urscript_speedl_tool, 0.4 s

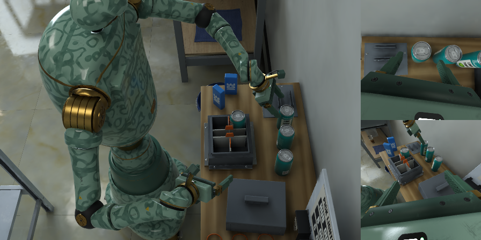R -11 1125 568, 54 50 68, 84 -26 -48, 110. L 252 1254 911, 56 81 -15, -26 0 -97, 84. Base. Camera 1397, -8 82 57, 100 10 0

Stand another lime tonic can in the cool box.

speedl(in_tool([0.000, 0.000, 0.000, 0.00, 0.00, 0.00]), a=5) # right
rq_move(0) # right
speedl(in_tool([0.000, 0.000, 0.105, -0.01, 0.01, -0.01]), a=5) # left
rq_move(60) # left
set_base([0.000, 0.000, 0.000])
